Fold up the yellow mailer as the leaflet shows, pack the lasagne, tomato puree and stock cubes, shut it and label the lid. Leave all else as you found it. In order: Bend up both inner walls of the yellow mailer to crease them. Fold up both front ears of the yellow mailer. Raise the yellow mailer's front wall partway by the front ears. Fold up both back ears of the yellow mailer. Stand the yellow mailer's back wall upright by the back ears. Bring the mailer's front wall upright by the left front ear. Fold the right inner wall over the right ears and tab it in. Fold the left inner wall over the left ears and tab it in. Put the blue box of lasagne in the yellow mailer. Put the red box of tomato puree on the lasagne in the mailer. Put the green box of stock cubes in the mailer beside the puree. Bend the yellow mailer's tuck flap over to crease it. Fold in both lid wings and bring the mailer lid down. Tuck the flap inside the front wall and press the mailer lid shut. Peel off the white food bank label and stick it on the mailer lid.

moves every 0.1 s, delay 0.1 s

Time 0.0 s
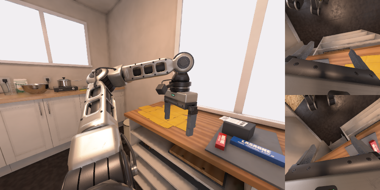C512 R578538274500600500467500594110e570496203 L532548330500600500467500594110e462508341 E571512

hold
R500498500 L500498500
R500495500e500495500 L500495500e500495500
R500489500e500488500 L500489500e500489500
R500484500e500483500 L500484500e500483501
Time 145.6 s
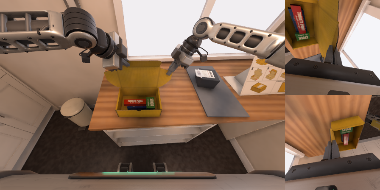C552 R533582348459591499503500400001e601531293 L484563341533575558499439579002e396520289 E500552

L500505497518500501500
L499506498518500501500
L499506498518500501500
L499506498518500501500
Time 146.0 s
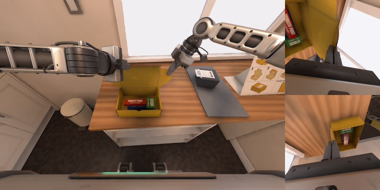C552 R533582348459591499503500400001e601531293 L484565339533555576499419559002e395527288 E500552

L499506499518499501500e501520501
L499505499516499500500e503517501
L499502501503499500500
L499497503489499501500
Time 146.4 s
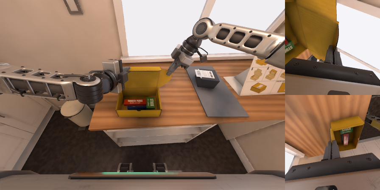C552 R533582348459591499503500400001e601531293 L484567338533536587499407538002e395536288 E500552

L499496504482499500500
L499496504482499500500
L499496504483499500500
L499497504483499500500
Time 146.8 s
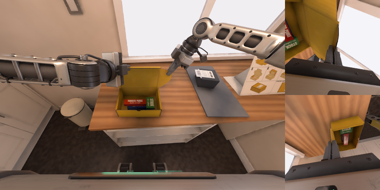C552 R533582348459591499502500400001e601531293 L484566339534552578499417555002e394528288 E500552

L499497504484499500500
L499498504487499500500
L499499502493499500500
L499500501498499500538
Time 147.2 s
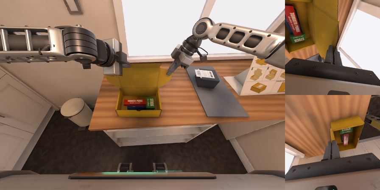C552 R533582348459591498502499400001e601531293 L484564341534569564499432574002e395521288 E500552

hold
hold
hold
hold
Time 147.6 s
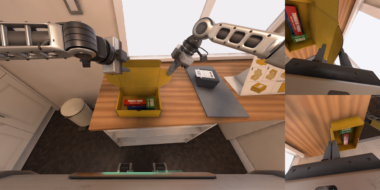C552 R533582348459591498503499400001e601531293 L484564341533570563499434575040e396521288 E500552

hold
hold
L480497500497500500500e484496485
L460495500494500500500e472495471
L455497501491501500500e472498469
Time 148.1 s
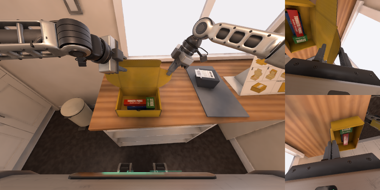C552 R532582348459591498503499400001e600531293 L478563341533572561499436577040e393520286 E500552

L462501503488501500500e481499477
L473504506485501499500
L481507507484501498500
L485508507483501498500
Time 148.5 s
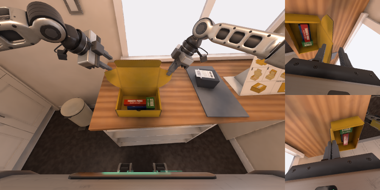C552 R533582348459591498503499400001e601531293 L464563342535581548499449586040e385520276 E500552

L486507506483501499500
L487507506483501499500
L487507506483501498500
L487508507483501498500
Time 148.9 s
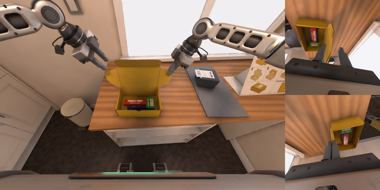C552 R533582348459591498503499400001e601531293 L457567345538590522500476597040e387521279 E500552

L488510506484501499500
L495517505487501499500
L501524504490501499495e512506512
L507529502
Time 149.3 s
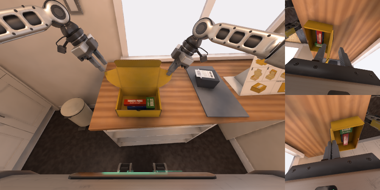C552 R533582348459591498503499400001e601531293 L453573348541591501501498600040e392523285 E500552

L511527500
L508517499
hold
L500500500
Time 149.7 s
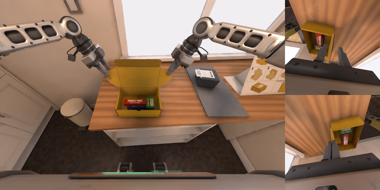C552 R533582348459591498503499400001e601531293 L457582348541591499502501600035e395526288 E500552

L500500500500500500495
hold
hold
hold
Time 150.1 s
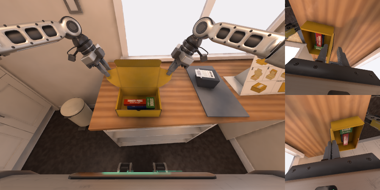C552 R533582348459591498503499400001e601531293 L457582348541591499502501600030e395526288 E500552

L500500500500500500470
hold
hold
hold
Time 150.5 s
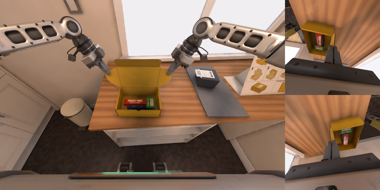C552 R533582348459591498503499400001e601531293 L457582348541591499502501600002e395526288 E500552

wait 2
R500500500500507500500 L500500500500493500500
R501500500501515500500 L501500500500486500500
R501500499501518500500 L502500500501484500500
R501500500501517500500 L503500499501484500500
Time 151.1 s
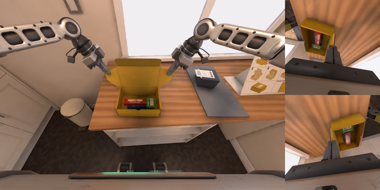C552 R533582348460591504488500401001e602531292 L457582348540591504489501599002e394526287 E500552

R500500500501516500500e507493495 L503500499501484500500
R500500500501517500500 L503500499501483500500
R499500499501517500500 L504500499501483500500
R499500499501516500500 L504500499501483500500
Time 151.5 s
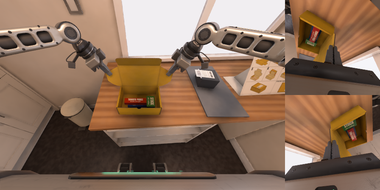C552 R533582347462591515464501407001e605529289 L458582347538591515464499593002e391525285 E500552

R499500500501516500500 L505500500501484500500e499492498
R498500500501517500500 L505500500501484500500
R498500500501517500500 L505500500501483500500
R497500500501516500500 L506500500501483499500
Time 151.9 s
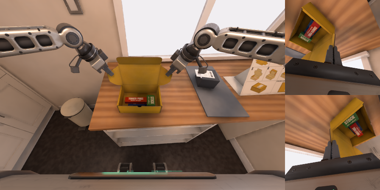C552 R532582347467591525443502418001e607528288 L460582347533591525443498582002e391522283 E500552

R497500501501516500500 L506500500500484499500
R497500501500516501500 L506500500500484500500
R496500501501516501500 L506501501501484500500
R496500501501517500500e493495506 L507501501501484499500
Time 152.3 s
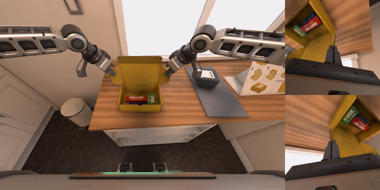C552 R531582347472590532427502432001e606527289 L462582347527591532426498568002e392521285 E500552

R496500501501517501500e493496506 L507501501500483499500
R496500502501516501500e491497507 L507501501501483499500
R496501502501516501500 L507501501501484499500
R496500502501516501500 L508501502501484499500
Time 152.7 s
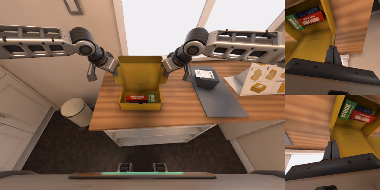C552 R529583348482590540411502455001e603526291 L465583348518590541410498544002e395519288 E500552

R495501501502516501500 L508501502502483499500
R495502500505517501500 L508503500504483499500e512497509
R495504497508516501500 L508505497507484499500
R495506496510515502500 L507506496510485498500
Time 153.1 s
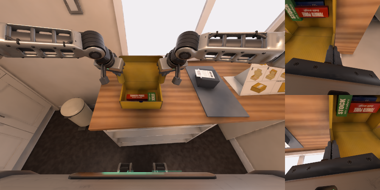C552 R527583348492587548402502479001e599526294 L469583348508587548402498520002e400519292 E500552

R496507496512513502500 L507508495511487498500
R497509495513511502500 L506509495513489498500
R498510494514509503500 L505510494514491498500
R498511494515507503500e493514503 L505512494515493498500
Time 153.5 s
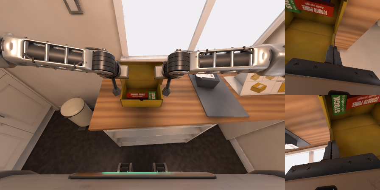C552 R526586346499576565400501498001e596531296 L472586346500576565400499501002e404522295 E500552

R499513495516505502500 L504513495516495498500
R500514495516503501500 L503514495516497499500
R501514496516501501500 L502515496516499500500e510520505
R501515497516500500500 L501515496516500501500e511519505
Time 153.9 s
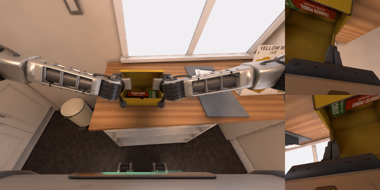C552 R526592343502557582400498504001e594538297 L473591343497557582400503495002e408531297 E500552

R501516496516500500500 L501516496516500501500
R500516494516500500500 L501516495516500500500
R500516494516500500500 L500516495516500500500e509532498
R500515495514500500500 L500515495514500500500e507532495
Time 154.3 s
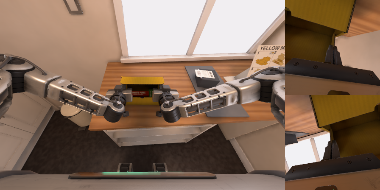C552 R526598341502534594400496503001e591549296 L474598341497534594400504496002e412542299 E500552

R499509496508500500500 L500509497508500501500e503521495
hold
hold
R500500500499499500500
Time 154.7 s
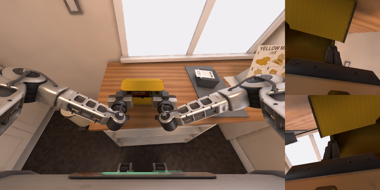C552 R526601340502524597400496503001e588555296 L474601340498524597400504497002e414551297 E500552

hold
hold
R499501500 L500501500499500500512
hold
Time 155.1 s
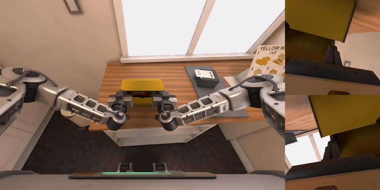C552 R526601340502524597400496503001e588555296 L474601340498524597400504497002e414551297 E500552

L500500500
hold
L499499497
L492495484499502501500e483506489
L483492473497504503500e467507479
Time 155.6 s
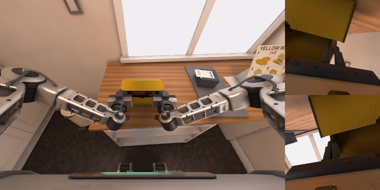C552 R526601340502524597400496503001e588555296 L473601339498525597400504497014e414551297 E500552

L472490481495507506500e455489475
L467490495493511509505e450473470
L475488502491512510500e455471469
L487485503490512509504e467475472
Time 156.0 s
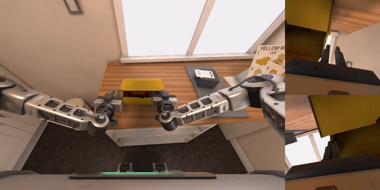C552 R526601340502524597400496503001e588555296 L463597332506532595400495507019e396547286 E500552

L495483504491513509500e479471481
L498483504491513510504e485467487
Re501499500 L498483504490512510500e488469487
L498483504490512509505
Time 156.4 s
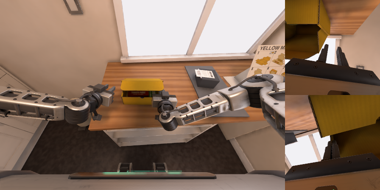C552 R526601340502524597400496503001e588555296 L459590333517547587405484528027e385534277 E500552

L499484503490513509500e493477487
L501484503491513510505e494480490
L503485503491513510500
L505487503490512510506
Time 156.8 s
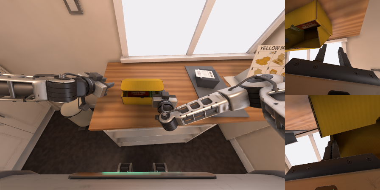C552 R526601340502524597400496503001e588555296 L459583334525562575415476548037e381523272 E500552

L508489502490512510500e508479507
L511491502490513510509e510483510
L514493502490513509500e515480514
L518494502491512510511
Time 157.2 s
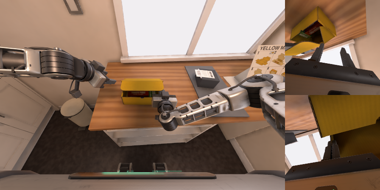C552 R526601340502524597400496503001e588555296 L462577336528575560430473566052e385514274 E500552

L520496501491512510500
L521497501490513510512
L522497501490513510500
L524496501490512509511
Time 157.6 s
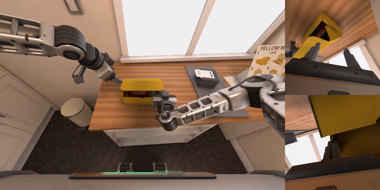C552 R526601340502524597400496503001e588555296 L469575336526585545446474580074e395505283 E500552

L526498501490512509500
L528499501491513510509
L532500501491513510500
L537501502491513509505e548499522
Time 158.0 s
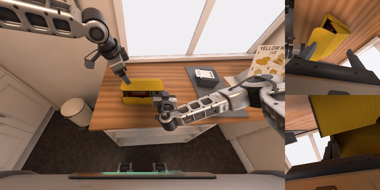C552 R526601340502524597400496503001e588555296 L482574337519595525468481593095e410502293 E500552

L544503502491512509500
L548504501491512510500
L550506501491512510500
L548505502492512508500
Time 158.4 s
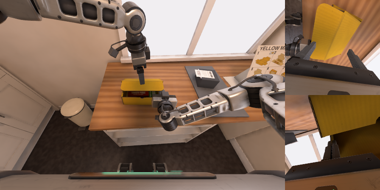C552 R526601340502524597400496503001e588555296 L500575338507599509489492599100e433504302 E500552

L530503501495507505500e542510502
Le515501499
L499500501
L499500501
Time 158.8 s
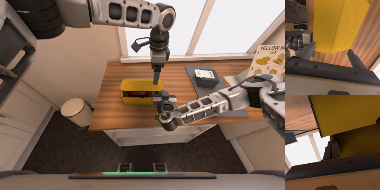C552 R526601340502524597400496503001e588555296 L514576338499600500500500600100e452508304 E500552

L500501501
L499507500
L499515499
L499518499500501500500
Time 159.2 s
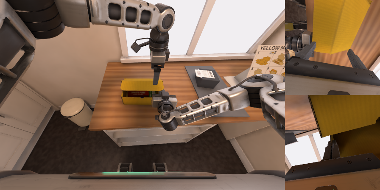C552 R526601340502524597400496503001e588555296 L514578338500600500500500600100e451509304 E500552

L500517498
L500511499
R500501500499500500512
hold
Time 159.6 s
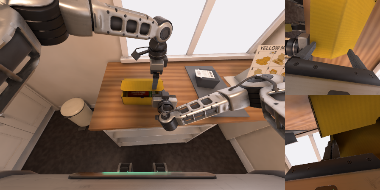C552 R526601340502524597400496503001e588555296 L513584337500600500501500600100e451512305 E500552

hold
R500499500
R501498498500500501500
R506496485498499502500
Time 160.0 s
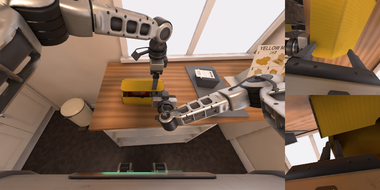C552 R526601340502525597400496503013e588555296 L513584337500600500501500600100e451512305 E500552

R512494473496497504500
R519497479492495507497
R523500494490494510500
R520502502488494511500
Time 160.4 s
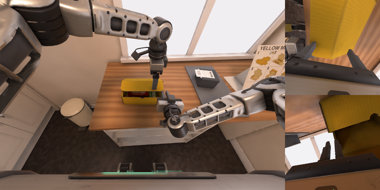C552 R531600332496531595400490499010e597552291 L513584337500600500501500600100e451512305 E500552

R513502503488494511497
R508501504488493512500
R505501504488493512500
R504500504487493511500
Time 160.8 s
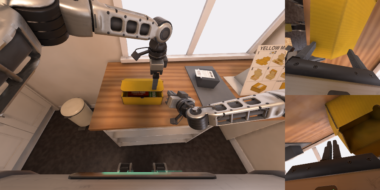C552 R537600333481545587404473493005e612543280 L513584337500600500501500600100e451512305 E500552

R503500505487493511495e513481485
R501501505488493511500
R499502505488493511500
R497502506488493511500
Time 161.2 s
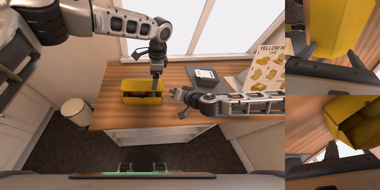C552 R538601335464556575411455490000e618535274 L513584337500600500501500600100e451512305 E500552

R495502507488493511500
R493502507487493511500
R491503507487493511500
R489504508488494512500
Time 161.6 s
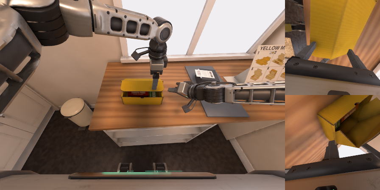C552 R537602338447561559421439492000e618530274 L513584337500600500501500600100e451512305 E500552

R487504509488494512500
R486505509488493511500
R487506509489493510500
R489511506493496507500
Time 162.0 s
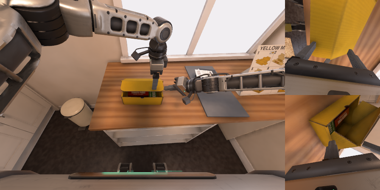C552 R531603342431560542433425497000e612525282 L513584337500600500501500600100e451512305 E500552

R492514502497498503500 L500501500
R496510500499499501500 L500506499
L500512499500500500497
L499515500
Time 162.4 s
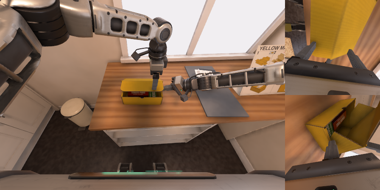C552 R528606344425557535439421499000e607527288 L513585337500600500501500600099e451513306 E500552

L499515501500500500495e502505501
L500515502e502504500
L500514503501500500492
L500512504505500500500
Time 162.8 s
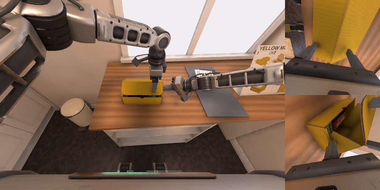C552 R528607344425557535440420500000e607527287 L513591337500600500501500600092e452515306 E500552

L500509506509500500490
L499507508513500499500
L499506509516500500491
L499505509518500500500
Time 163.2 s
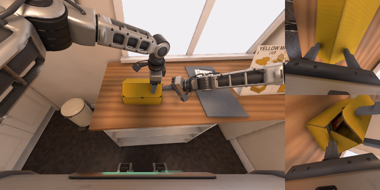C552 R528607344425557535440420500000e607528287 L514595338500599511501489599074e451515306 E500552

L500504509518500500490e506484495
L500503509518500500500
L500503509518500500489
L499507505517500500500e508497498
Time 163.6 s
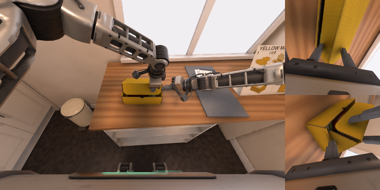C552 R528606344425557535439420500000e608527287 L513596341500594533501467594056e454509304 E500552

R499507499 L499511500515500500500e505506501
L500514497512500499500e502516504
L500514496508500499504e499519505
L500510497504500500500e500512503
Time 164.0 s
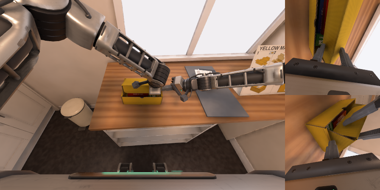C552 R528606344425557535440420499000e607528288 L513600341500583556501444583046e456510304 E500552

Le501505501
hold
hold
hold
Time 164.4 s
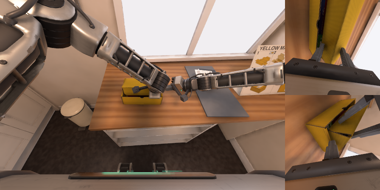C552 R528607344425557535440420499000e608528287 L513601340500580560501440580050e456513305 E500552

hold
R506494499 L499503499493500500500
R515481499499500499510 L499503497487500500508
R522468499500500499508 L499502496485500500500
